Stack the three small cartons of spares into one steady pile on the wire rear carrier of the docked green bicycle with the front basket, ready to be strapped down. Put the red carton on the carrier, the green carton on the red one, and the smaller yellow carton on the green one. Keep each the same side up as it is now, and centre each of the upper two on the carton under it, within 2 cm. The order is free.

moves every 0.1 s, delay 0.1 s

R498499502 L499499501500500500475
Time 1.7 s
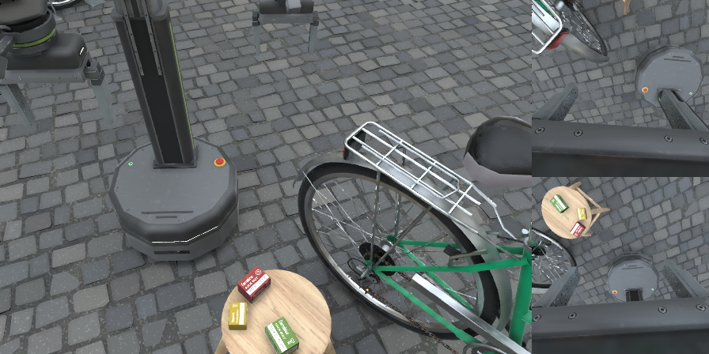C549 R427602365500600500400500498110e390573424 L511630455500600500400500498110e551560515

L499501498
L499504492499501500500
L498509482497503500500
R499499501 L496514473494505500500
L495517468491508500500
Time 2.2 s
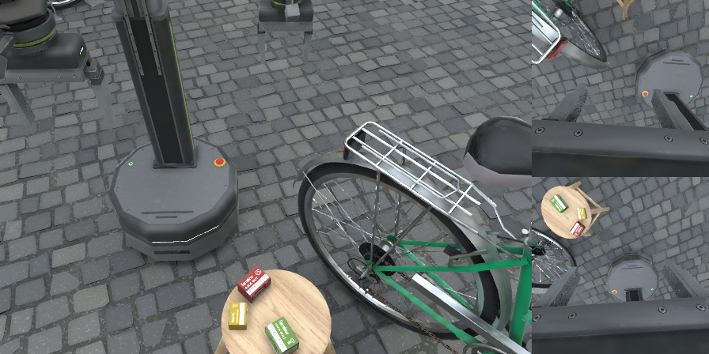C549 R427602365500600500400500498110e390573424 L511633449499600497400499501085e548573514

L495518467489511500500
L495518468487513500500
L495518468486513501500
L495518468487512502500
L495518468487512503500
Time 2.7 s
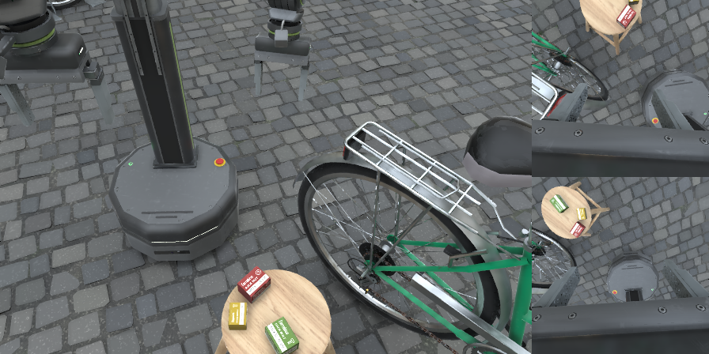C549 R427602365500600500400500498110e390573424 L508644430494597476403500523085e536597513

L495518467487512504500
L495517468487512504500
L494517469488512504500
L494517469488512505500
L493517469488512506500
